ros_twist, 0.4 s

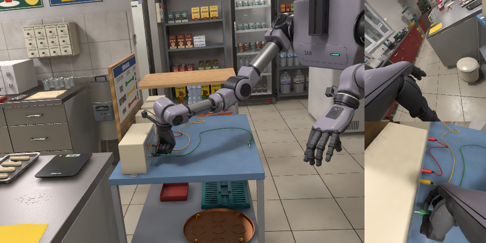R 662 -322 40, 54 7 -84, -68 -56 -48, 1, tips 14 34 107, 22 55 109, 5 46 62, -12 43 56, -28 40 51. L 410 291 185, 0 0 -100, -100 0 0, 96, tips 15 12 123, 26 -105 124, 5 -106 125, -16 -106 122, -40 -102 103. Base. Camera 1168 897 596, -45 -84 -30, -87 49 -9

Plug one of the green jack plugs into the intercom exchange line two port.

right_twist: {linear: {x: 0.008, y: -0.007, z: 0.000}, angular: {x: -0.02, y: 0.00, z: 0.04}}
right_gripper: {position: 0.000}
right_thumb: {thumb_x: -0.004, thumb_y: 0.015, thumb_z: -0.012}
right_index: {index_x: -0.002, index_y: -0.015, index_z: -0.017}
right_middle: {middle_x: 0.000, middle_y: 0.000, middle_z: 0.000}
right_ring: {ring_x: 0.000, ring_y: 0.000, ring_z: 0.000}
right_little: {little_x: 0.000, little_y: 0.000, little_z: 0.000}
left_twist: {linear: {x: 0.000, y: 0.000, z: 0.000}, angular: {x: 0.00, y: 0.00, z: 0.00}}
left_gripper: {position: 0.096}
left_thumb: {thumb_x: 0.000, thumb_y: 0.000, thumb_z: 0.000}
left_index: {index_x: 0.000, index_y: 0.000, index_z: 0.000}
left_middle: {middle_x: 0.000, middle_y: 0.000, middle_z: 0.000}
left_ring: {ring_x: 0.000, ring_y: 0.000, ring_z: 0.000}
left_little: {little_x: 0.000, little_y: 0.000, little_z: 0.000}
cmd_vel: {linear: {x: 0.000, y: 0.000}, angular: {z: 0.000}}
